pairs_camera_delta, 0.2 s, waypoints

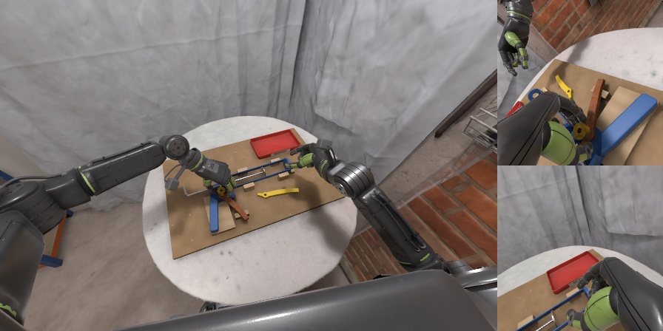R 139 -22 619, -67 16 72, 43 -71 56, 22, tips 15 21 124, 16 73 125, 7 44 74, -10 40 66, -21 39 60. L -95 87 641, 0 61 79, -100 -6 4, 32, tips 15 -24 124, 24 -70 125, 6 -70 125, -10 -41 65, -22 -39 58. Base. Head -9 52. Camera 626, 0 -61 -79

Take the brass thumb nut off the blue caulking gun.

R: position x=+0 y=+0 z=+0 grip=-1 thumb thumb_x=+0 thumb_y=-1 thumb_z=+0 index index_x=+0 index_y=+0 index_z=+0 middle middle_x=+0 middle_y=-1 middle_z=+0 ring ring_x=+0 ring_y=+0 ring_z=+0 little little_x=+0 little_y=+0 little_z=+0 | L: position x=+0 y=-1 z=-1 rotation rx=-0.1 ry=+16.0 rz=+20.5 grip=-1 thumb thumb_x=+0 thumb_y=+0 thumb_z=+0 index index_x=+0 index_y=+0 index_z=+0 middle middle_x=+0 middle_y=+0 middle_z=+0 ring ring_x=+0 ring_y=+0 ring_z=+1 little little_x=+0 little_y=+0 little_z=+1 | base forward=+0 left=+0 turn_left=+0.0 | head pan=-0.1 tilt=-0.1
